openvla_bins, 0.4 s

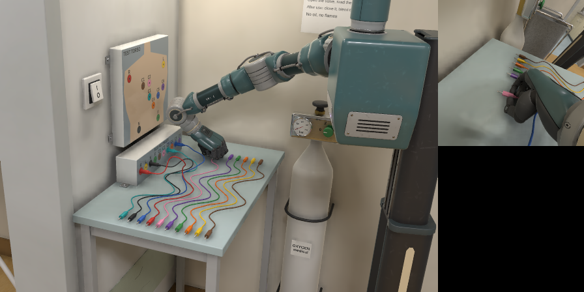R -15 39 1744, 7 77 64, 95 15 -29, 1, tips 17 34 107, 18 56 109, 6 43 74, -10 40 66, -21 39 60. Base. Camera 656, 4 -93 -36

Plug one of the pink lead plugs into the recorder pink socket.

128 128 128 128 128 128 0 129 133 126 129 124 126 128 128 124 128 128 124 129 128 125 128 128 128
